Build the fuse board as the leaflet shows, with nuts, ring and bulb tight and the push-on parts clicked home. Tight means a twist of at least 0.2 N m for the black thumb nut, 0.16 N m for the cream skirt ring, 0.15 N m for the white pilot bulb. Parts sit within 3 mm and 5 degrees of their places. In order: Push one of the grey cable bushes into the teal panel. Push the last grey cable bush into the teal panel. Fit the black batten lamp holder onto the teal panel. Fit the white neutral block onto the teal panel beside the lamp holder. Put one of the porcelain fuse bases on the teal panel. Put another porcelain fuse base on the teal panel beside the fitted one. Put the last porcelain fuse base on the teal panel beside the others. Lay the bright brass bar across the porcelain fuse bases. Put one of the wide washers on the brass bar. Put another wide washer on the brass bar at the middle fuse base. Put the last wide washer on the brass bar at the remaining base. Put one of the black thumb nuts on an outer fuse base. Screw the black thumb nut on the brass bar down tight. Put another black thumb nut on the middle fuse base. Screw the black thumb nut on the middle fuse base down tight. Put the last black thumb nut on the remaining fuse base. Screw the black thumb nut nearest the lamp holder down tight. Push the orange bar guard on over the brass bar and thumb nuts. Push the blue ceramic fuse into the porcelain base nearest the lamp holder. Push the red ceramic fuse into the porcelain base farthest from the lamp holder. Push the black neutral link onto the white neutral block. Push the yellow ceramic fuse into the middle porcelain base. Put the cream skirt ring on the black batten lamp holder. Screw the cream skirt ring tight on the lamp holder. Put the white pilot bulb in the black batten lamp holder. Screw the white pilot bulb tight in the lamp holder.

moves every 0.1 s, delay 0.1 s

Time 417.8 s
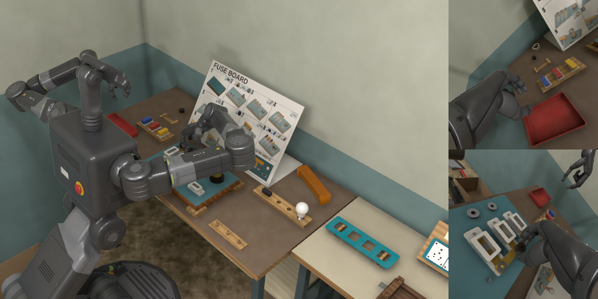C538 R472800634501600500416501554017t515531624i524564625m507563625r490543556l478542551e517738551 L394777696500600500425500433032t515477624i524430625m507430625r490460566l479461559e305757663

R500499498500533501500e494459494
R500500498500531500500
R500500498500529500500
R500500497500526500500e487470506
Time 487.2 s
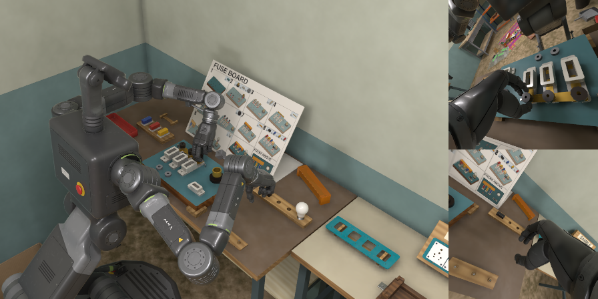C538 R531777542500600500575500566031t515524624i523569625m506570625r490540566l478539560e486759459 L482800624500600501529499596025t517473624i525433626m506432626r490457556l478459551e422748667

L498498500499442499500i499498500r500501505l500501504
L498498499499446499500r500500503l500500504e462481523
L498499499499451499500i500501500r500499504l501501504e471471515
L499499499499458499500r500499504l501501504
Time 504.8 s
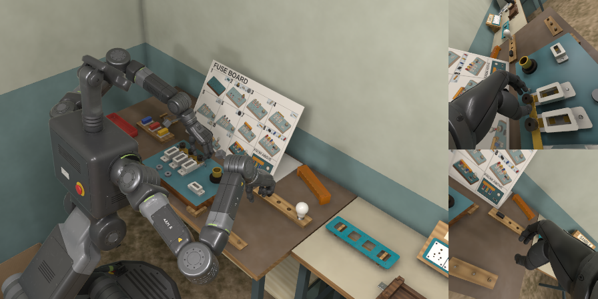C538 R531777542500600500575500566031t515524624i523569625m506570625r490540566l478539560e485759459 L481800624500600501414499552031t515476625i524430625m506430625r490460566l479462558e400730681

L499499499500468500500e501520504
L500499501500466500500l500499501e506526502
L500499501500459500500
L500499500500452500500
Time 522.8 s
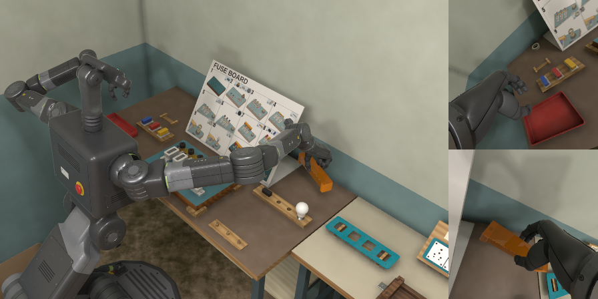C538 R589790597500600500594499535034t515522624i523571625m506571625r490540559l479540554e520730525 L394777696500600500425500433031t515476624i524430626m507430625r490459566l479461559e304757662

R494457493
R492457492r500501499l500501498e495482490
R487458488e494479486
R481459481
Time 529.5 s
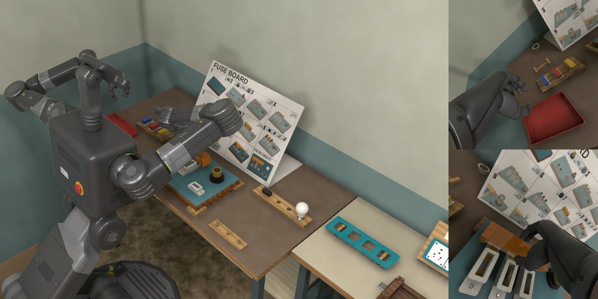C538 R472797634500600501575499566034t514521624i524571625m507571625r490543556l478542551e504716566 L394777695500600500425500433031t515476624i524430626m507430625r490459566l479461559e304756662

R501500499500500500500
R501500499
R501501499
R501503499
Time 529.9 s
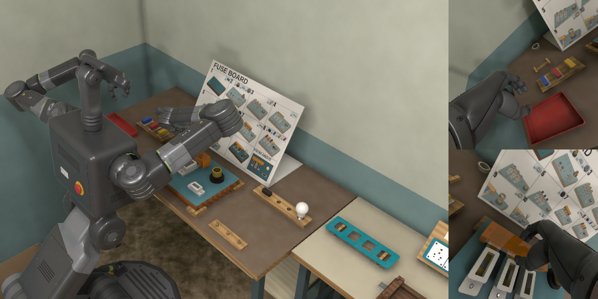C538 R472798634500600500575500566034t515521624i524570625m507571625r490543556l478542551e504716566 L394776695500600500425500433031t515476624i524430626m507430625r490459566l479461559e304756662

R500503499
R500503499
R501503499
R501503498
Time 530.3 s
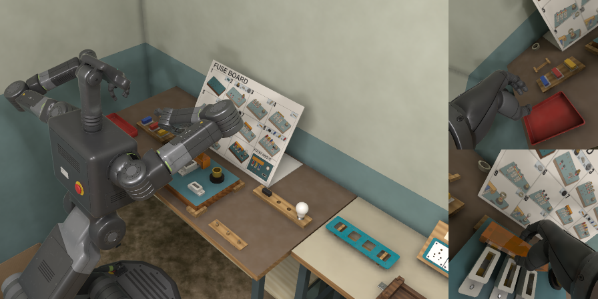C538 R472800634500600500575500566034t515521624i524570625m507571625r490543556l478542551e504717567 L394777695500600500425500433031t515476624i524430626m507430625r490459566l479461559e304756662

R501503498
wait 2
R501501498
hold
R500501497
R500500498
R500500499
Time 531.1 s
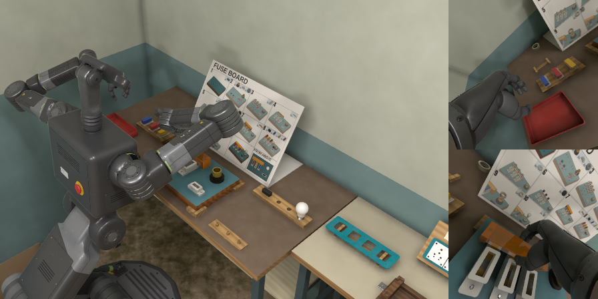C538 R472800634500600500575500566034t515522624i524571625m507571625r490543556l478542551e504718567 L394777696500600500425500433031t515476624i524430626m507430625r490459566l479461559e304756662

hold
R501499499
R501500500
R501501500
R501502500
hold
R501502500
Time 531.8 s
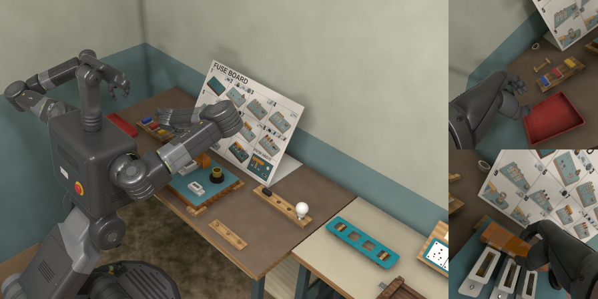C538 R472800634500600500575500566034t514521624i524570625m507571625r490543556l478542551e504718567 L394776695500600500425500433031t515476624i524430626m507430625r490459566l479461559e304756662

R502501500
R503500499
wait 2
R502499498
R501500498t501526493
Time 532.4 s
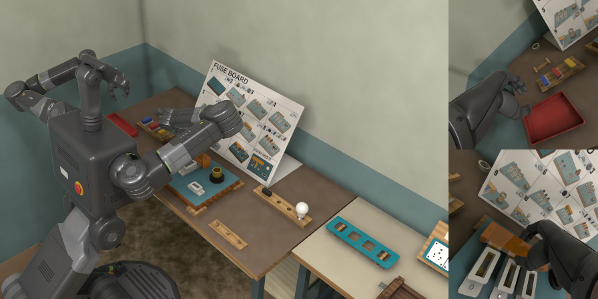C538 R472800634500600500575500566034t515521624i524570625m507571625r490543556l478542551e505718567 L393777695500600500425500433031t515476624i524430626m507430625r490459566l479461559e304756662

R501502499
hold
R501503499
hold
R501501497
R501501497
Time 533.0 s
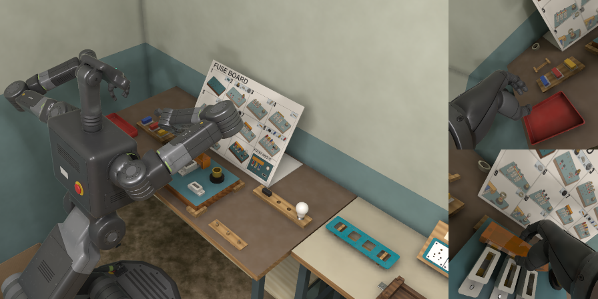C538 R472800634500600500575500566034t514522624i524570625m507571625r490543556l478542551e505718567 L393776695500600500425500433031t515476624i524430626m507430625r490459566l479461559e304756662

R500502497499500501500
hold
R500503498
R500499499500500500500
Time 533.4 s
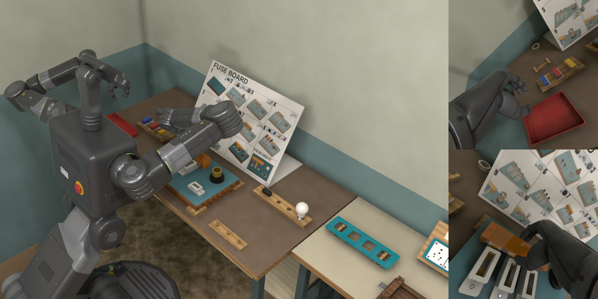C538 R472800634499600500575501566034t514522624i524571625m507571625r490543556l478542551e505718566 L394777696500600500425500433031t515476624i524430626m507430625r490459566l479461559e304756662

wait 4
R501501498
R500502498
R500503498
R500505498500500499500
hold
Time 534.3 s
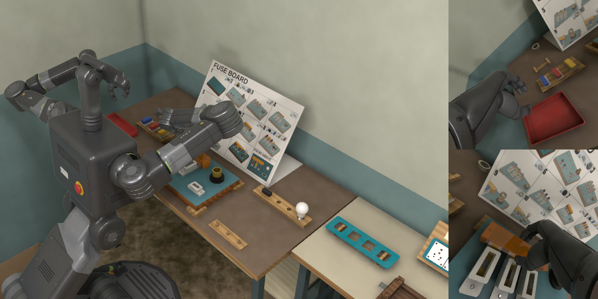C538 R472800634499600500575500566034t514522624i524571625m507571625r490543556l478542551e505718567 L394776695500600500425500433031t515476624i524430626m507430625r490459566l479461559e304756662

hold
hold
R501501498
R501498498
hold
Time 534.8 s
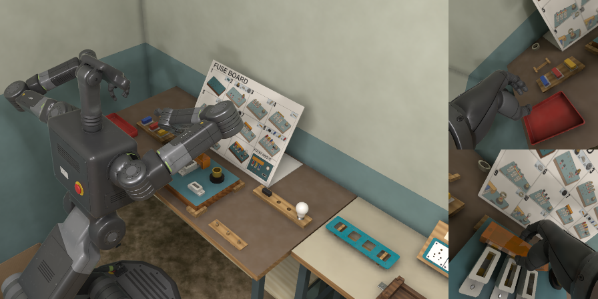C538 R472800634500600500575500566034t514522624i524571625m507571625r490543556l478542551e505718567 L393777695500600500425500433031t515476624i524430626m507430625r490459566l479461559e304756662

hold
hold
R500497499
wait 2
R501497498500501500500t500513497i499494499m500493498
Rt500501500i500500501m500499500
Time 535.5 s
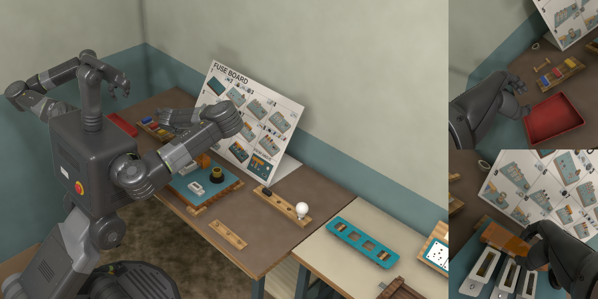C538 R472800634500600500575500566034t514522624i524571625m507571625r490543556l478542551e504718567 L394777696500600500425500433031t515476624i524430626m507430625r490459566l479461559e304756662

Rt500499500i500501500m500501500
Rt500498500i500501500m500501500
R500498499500499500500t500498500i500502500m500502500
Rt499497500i500503500m500503500
Rt499492500i500505500m500505500r500498503l500499503
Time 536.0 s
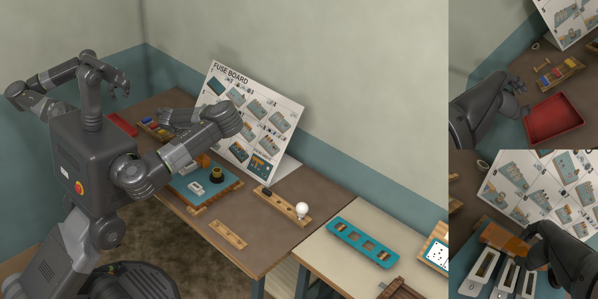C538 R472799634501600500576500565038t515521624i524573626m507573626r490543556l478542551e504718567 L394777696500600500425500433031t515476624i524430626m507430625r490459566l479461559e304756662

Rt499491500i500505500r500497504
R500498498500500501500t499491500m499503500r500498507l501498506
R500499498t500495500l501499503
Rt501501500r500500504l500500503
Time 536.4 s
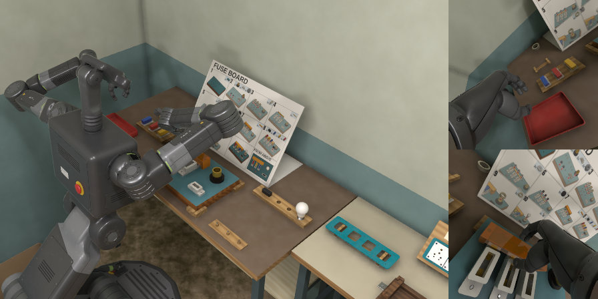C538 R472799634500600500575500566050t514513624i524578626m507578626r490540561l478540555e505718567 L394777696500600500425500433031t515476624i524430626m507430625r490459566l479461559e304756662

R500494499l500500502 L502501500500504500500t500502500i500498500m500498500
R500484499r500500502 L506505501500510500500
R503476495t500501500 L511510501500519500500
R508474488t500501500l501500501e503482481 L516514502500528500500
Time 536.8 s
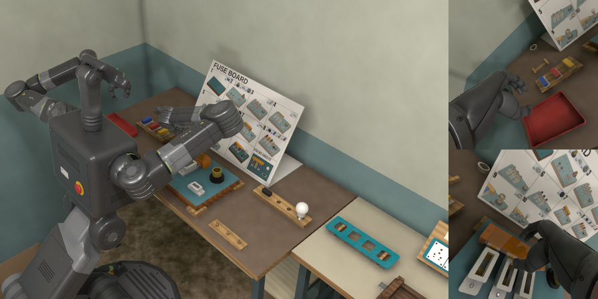C538 R472796634500600500575500566050t515514624i524579626m506579626r490540565l478540558e505717566 L395778696500600499421500438034t515477624i524429626m507429625r490459566l479461559e304756662

R515476476 L520517503500535500500
R522481465 L522519504501539499500
R528487457l500499501 L523521504501540499500
R531491454e517499442 L523521505500540499500
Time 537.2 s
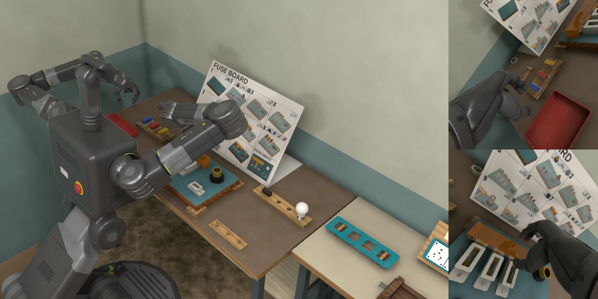C538 R477787626500600500575500566050t515514624i524579626m506579626r490540566l479540559e508711553 L402785697499600499402499480035t515478624i524428626m507428625r490459566l479461559e308751667

R531493453e512499439 L523520505500540499500
R530494453 L522520505501540499500
R530494453 L521519505501539499500
R530494453 L519518503500536499500
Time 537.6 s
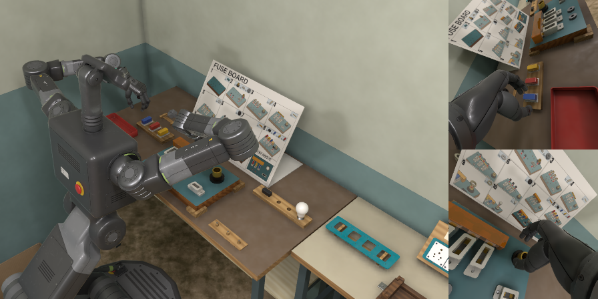C538 R490784606500600501575500566050t515514624i524579626m506579626r490540566l479539560e514711527 L411794699499600499407500536035t515478624i524428626m507428625r490459566l479461559e322740678

R531494452e495520427 L516514502500529499500e539498518
R530494452e489525428 L511510501501520499500e527502511
R529494453500499500500e483532430 L506505500501511500500
R529494453
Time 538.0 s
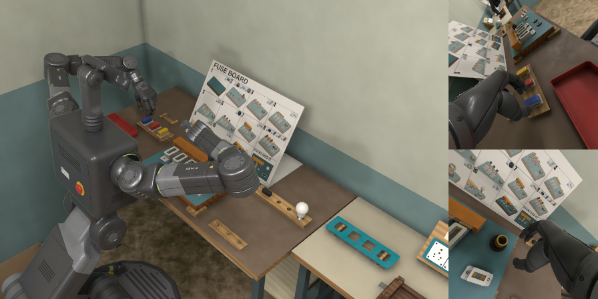C538 R502782587500600501575500566050t515514624i524579626m506579626r490540566l479539560e512720497 L418801701500600499430501571035t515478624i524428626m507428625r490459566l479461559e338737685

R530494452 L500499500500501500500
R530494453
R531494453
R531494453
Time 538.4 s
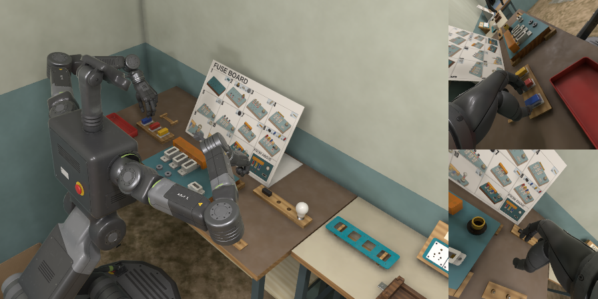C538 R514780568499600501575500566050t515514624i524579626m506579626r490540566l479539560e501738472 L419801701500600499433500574035t515478624i524428626m507428625r490459566l479461559e340737686

R529495455
R527495458e475533483
R522496466e482526490
R516496476
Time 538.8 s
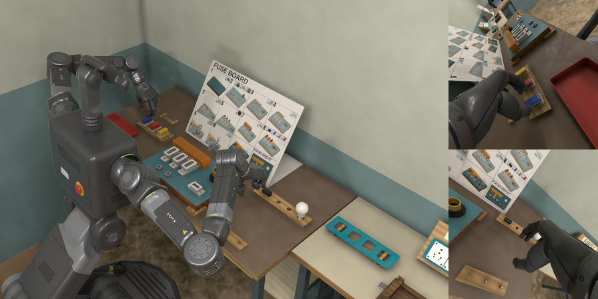C538 R526778549499600501575500566050t515514624i524579626m506579626r490540566l479539560e489755460 L419801701500600500433500574035t515478624i524428626m507428625r490459566l479461559e340737686

R509498486
hold
hold
hold
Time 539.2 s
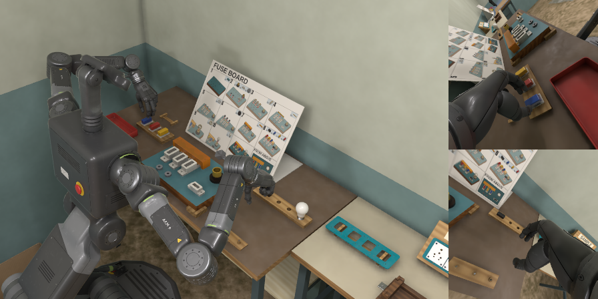C538 R530777542500600501575500566050t515514624i524579626m506579626r490540566l479539560e485760459 L419801701500600500433500574035t515478624i524428626m507428625r490459566l479461559e340737686

R500499500
hold
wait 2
L498509500
L497518500
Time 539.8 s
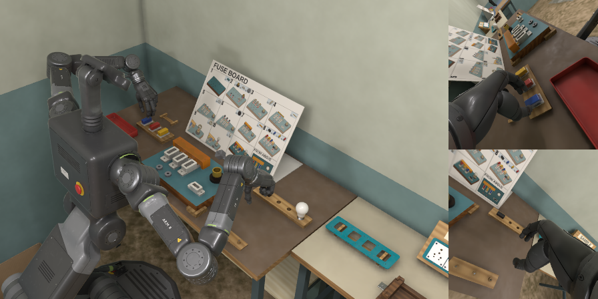C538 R530777542500600501575500566050t515514624i524579626m506579626r490540566l479539560e485760459 L419801701500600500433500574035t515478624i524428626m507428625r490459566l479461559e340737686

L497522500
L499518501t500497500i500504500m500503500
L500510500501501500500t500495500i500506500m500505500
L500503500t500495500i500506500m500505500
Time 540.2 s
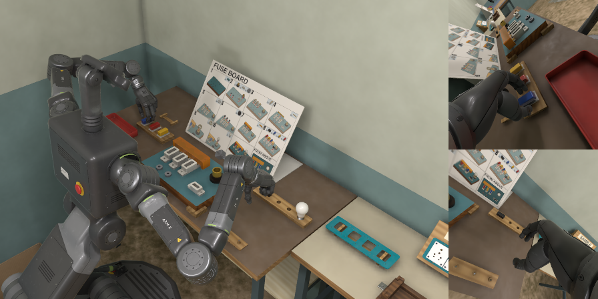C538 R530777542500600501575500566050t515514624i524579626m506579626r490540566l479539560e485760459 L418809701500600499433500574033t515477624i524429626m507429625r490459566l479461559e340739686

Lt500496500i500506500m500505500
L500499500500499499500t500496500i500506500m500505500
Lt500496500i500507500m500505500
Lt500496500m500505500
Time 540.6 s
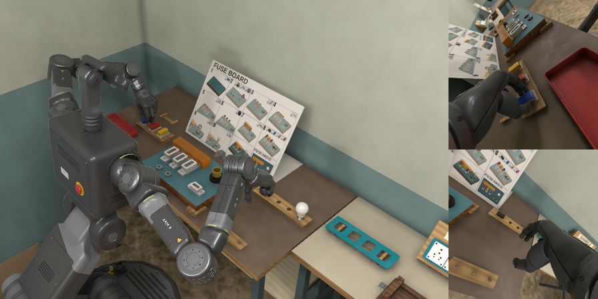C538 R530777542500600501575500566050t515514624i524579626m506579626r490540566l479539560e485760459 L418810701500600500433500574020t515472624i524437626m506436625r490459566l479461559e340740686

Lt500501500i500501499m500503500
Lt500492498i499506498m500504498r500500499
Lt501483494i498510496m499507496r500500497l501500497
Lt502476491i498513495m499509495
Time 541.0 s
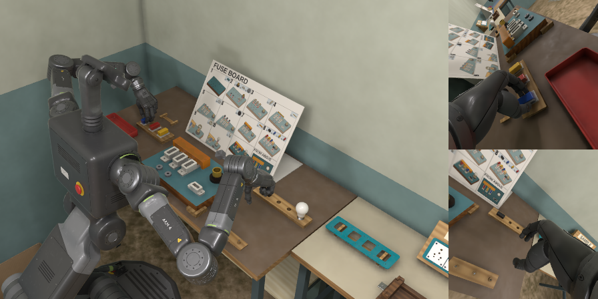C538 R530777542500600501575500566050t515514624i524579626m506579626r490540566l479539560e485760459 L418810701501600500433500574018t515472625i524439626m507439626r490459566l479461559e340740686

Lt502478492r500500497
L499493500m500510496r500500497l501500498
L499482500l500500498
L502471497m499510496r500500497l500500498
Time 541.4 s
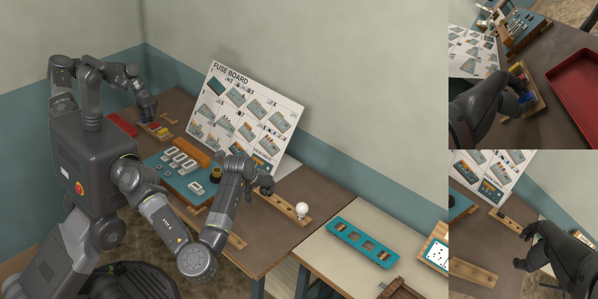C538 R530777542500600501575500566050t515514624i524579626m506579626r490540566l479539560e485760459 L418809701501600500432500574015t515469624i524439626m506439625r490460562l479461556e340740686

L506465490l500500498e498489499
L512465480t503479493r500499497l500499498e500487500
L519471469e504488499
L525479459e507490501
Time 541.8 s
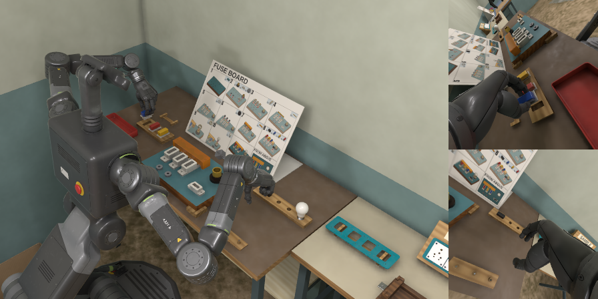C538 R530777542500600501575500566050t515514624i524579626m506579626r490540566l479539560e485760459 L420796697501600500433500574015t515469624i524440625m506439625r491459559l479460553e338736685

L529485454r499499498l500499499e513491503
L531489451e518491504
L531491451e521489504
L530492451r500499499l500499499e525485503
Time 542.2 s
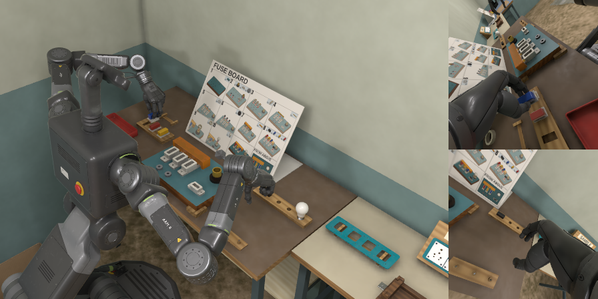C538 R530777542500600501575500566050t515514624i524579626m506579626r490540566l479539560e485759459 L431790679500600501433500574015t515469624i524440625m506439625r490458556l478459552e343732686

L530492451
L530492451
L530491451
L530492451499500500500e541480498
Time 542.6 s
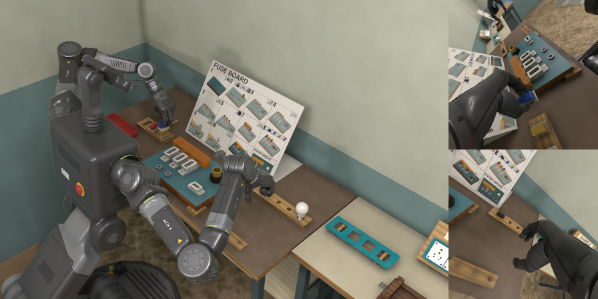C538 R531777542500600501575500566050t515514624i524579626m506579626r490540566l479539560e486760459 L444787658500600501433500574015t515469624i524440625m506439625r490457556l478458551e354725687

L530492451e543478495
L530492451e545477491
L529493452e546481488
L530493453e547480484
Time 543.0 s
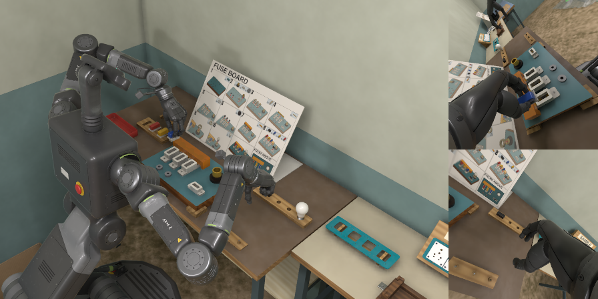C538 R530777542500600501575500566050t515514624i524579626m506579626r490540566l479539560e485760459 L456784638500600500433500574015t515469624i524440625m506439625r490457556l478458551e372717685

L529497454e548481480
L524504460
L517514472
L509520485
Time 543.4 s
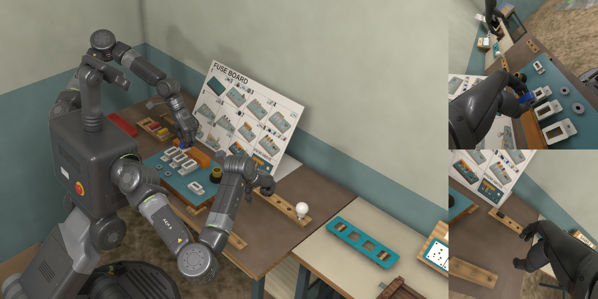C538 R531777542500600501575500566050t515514624i524579626m506579626r490540566l479539560e485759459 L467783620500600500433500574015t515469624i524440625m506439625r490457556l478458551e391709677

L503521495
L500514500
L499507501
hold
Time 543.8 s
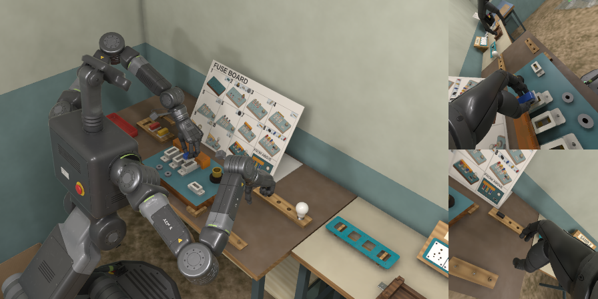C538 R531777542500600501575500566050t515514624i524579626m506579626r490540566l479539560e485759459 L471791615500600500433500574015t515469624i524440625m506439625r490457556l478458551e398711675

L499499500
hold
Lt504479493i497513496m500510495
hold
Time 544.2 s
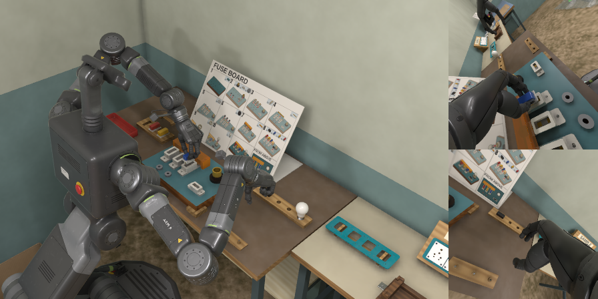C538 R531777542500600501575500566050t515514624i524579626m506579626r490540566l479539560e485759459 L471792614500600500433500574015t515469624i524440625m506439625r490457556l478458551e398711675

hold
hold
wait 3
L498499501
hold
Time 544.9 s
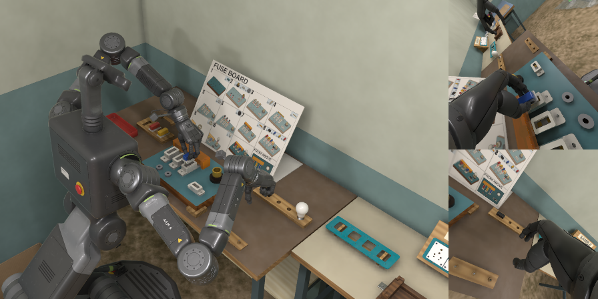C538 R531777542500600501575500566050t515514624i524579626m506579626r490540566l479539560e485759459 L471791614500600500433500574015t515469624i524440626m507439625r490457556l478458551e398711675

hold
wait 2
L499501500500501500500
L499503499500502500500
L499505499500502500500
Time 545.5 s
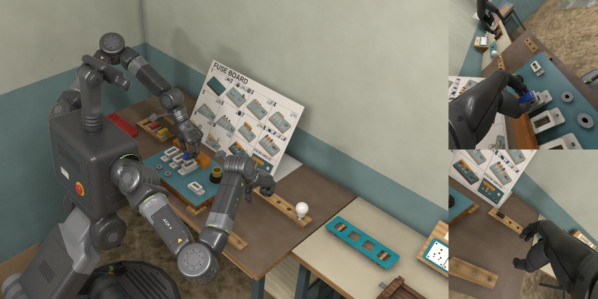C538 R531777542500600501575500566050t515514624i524579626m506579626r490540566l479539560e485759459 L470792615500600500433500574015t515469624i524440626m507439625r490457556l478458551e398712675

L500505499
L500505500500501500500e504500498
L499505501
L499505501
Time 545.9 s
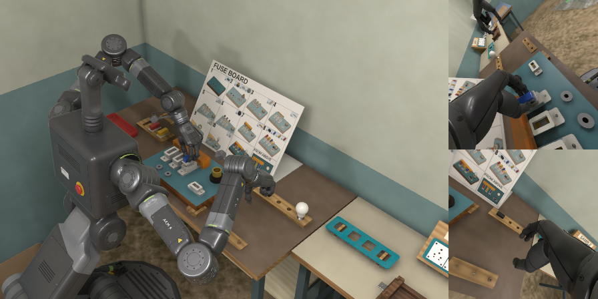C538 R531777542500600501575500566050t515514624i524579626m506579626r490540566l479539560e485760459 L470794614500600500435500576015t515469624i524440626m507439625r490457556l478458551e399713675

L499506501
L499508501
L500506500
L499505500
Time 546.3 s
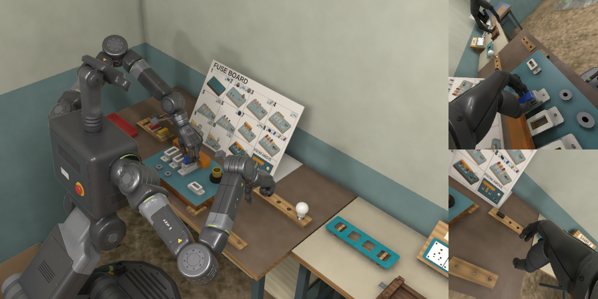C538 R531777542500600501575500566050t515514624i524579626m506579626r490540566l479539560e485760459 L470797614500600500435500576015t516469624i524440626m507440624r490457556l478458551e400714675

L499504501
L499504501
hold
hold
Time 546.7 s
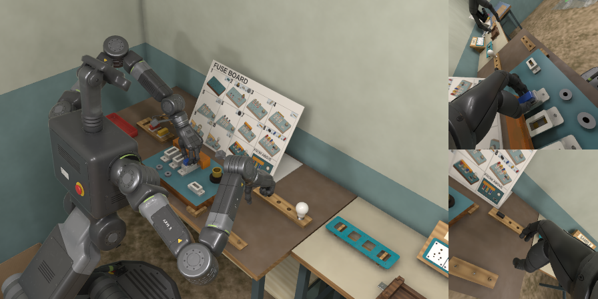C538 R530777542500600501575500566050t515514624i524579626m506579626r490540566l479539560e485760459 L471798614500600500435500576015t516469624i524440626m507440625r490457556l478458551e401714675

L499500501
L499498501
L499498501
hold
hold
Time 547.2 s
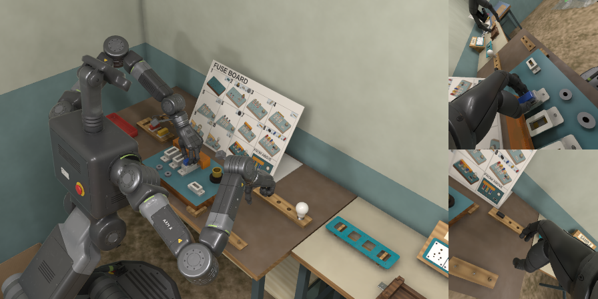C538 R531777542500600501575500566050t515514624i524579626m506579626r490540566l479539560e485760459 L470798614500600500435500576015t516469624i524439626m507439625r490457556l478458551e401714675

Lt501479493
L499497500
hold
hold
L499499500
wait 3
L499498501500501500500t501482494i498512496m499508497
Lt500492498i499505499m500503499
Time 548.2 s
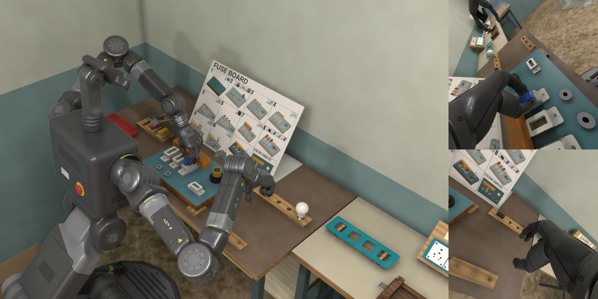C538 R531777542500600501575500566050t515514624i524579626m506579626r490540566l479539560e485760459 L470798614500600500435500576015t516469624i524439626m507439625r490457556l478458551e401714675

Lt500501500i500499500m501500500
L499498501500499499500t500501500m500499500
Lt500502500i500499500m500499500
Lt500502500i500498500m500498500
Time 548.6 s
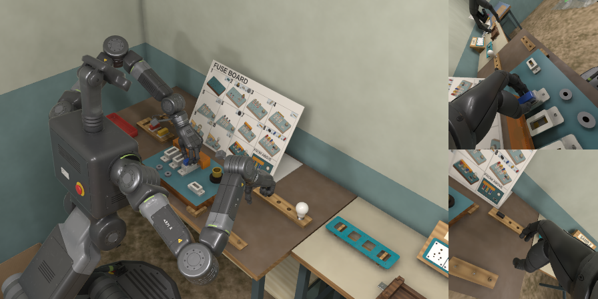C538 R531777542500600501575500566050t515514624i524579626m506579626r490540566l479539560e485760459 L470797614500600500435500576019t516471624i524437626m507437626r490457556l478458551e400714675

Lt500504500i500496499m500496499
Lt500505500i500493499m500494499r500503503l500501501
Lt499503500m499495500r500502506l501502505
L499498500i500497500r500501505l500502504
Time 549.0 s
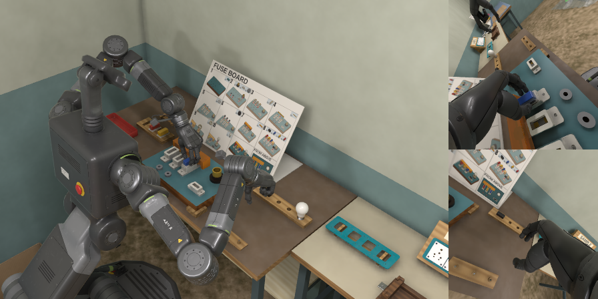C538 R531777542500600501575500566050t515514624i524579626m506579626r490540566l479539560e485760459 L470797614500600500435500576028t516475624i524432626m507432625r490459557l478459552e400714675

L499491500r500500503l501501505
L498481500i500501500r500499504l501501504
L496475506l501501504
L492475513t500502500i500499500m500498500r500500502l500500502
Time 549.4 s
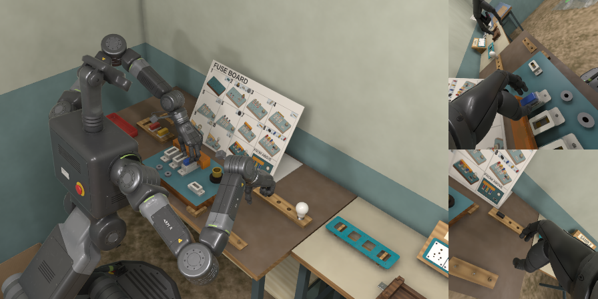C538 R531777542500600501575500566050t515514624i524579626m506579626r490540566l479539560e485760459 L470792614500600500435500576030t515476624i524430626m506431625r490459563l479461558e399713676

L484481526i500498500m500497500r500500502e469501513
L478488538i500498500m500498500r500501501e461506516
L473495546e456515518
L472500548e456518516
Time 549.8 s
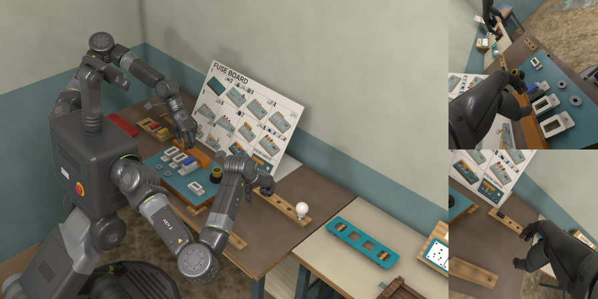C538 R531777542500600501575500566050t515514624i524579626m506579626r490540566l479539560e485760459 L464786626501600500434500576034t515478624i524429626m506428625r490460566l479461559e387713681

L471502549500499501500e456520513
L472503549e458517509
L472503549e460517506
L472502549e462515503
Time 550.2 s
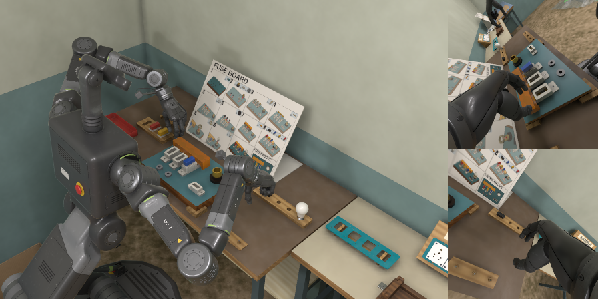C538 R531777542500600501575500566050t515514624i524579626m506579626r490540566l479539560e485760459 L453787646500600500434500575034t515478624i524429626m506428625r490460566l479461559e368721687

L472503549e464514501
L472503549
L472503548
L472503549
